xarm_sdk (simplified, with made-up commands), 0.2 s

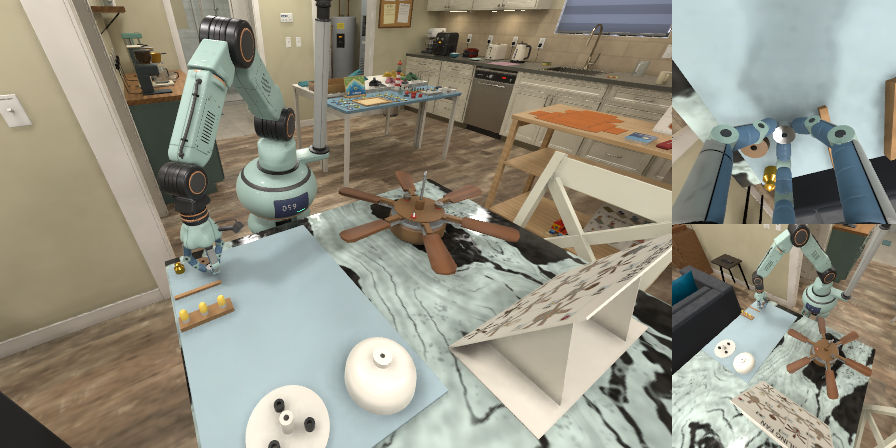R 355 -355 30, 0 0 -100, 64 -77 1, 20, tips 0 -18 146, 16 10 146, -16 9 146. Base. Camera 1032 -368 574, -71 42 -57, 51 86 0
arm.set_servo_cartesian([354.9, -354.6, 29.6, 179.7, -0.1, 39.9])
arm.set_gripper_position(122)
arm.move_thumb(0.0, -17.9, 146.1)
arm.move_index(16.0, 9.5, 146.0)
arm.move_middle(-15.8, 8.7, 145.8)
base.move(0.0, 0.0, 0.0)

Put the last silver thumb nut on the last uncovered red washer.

arm.set_servo_cartesian([358.0, -344.1, 59.5, 179.7, -0.1, 44.0])
arm.set_gripper_position(34)
arm.move_thumb(0.0, -9.7, 142.6)
arm.move_index(6.2, 3.9, 140.6)
arm.move_middle(-5.6, 3.3, 140.5)
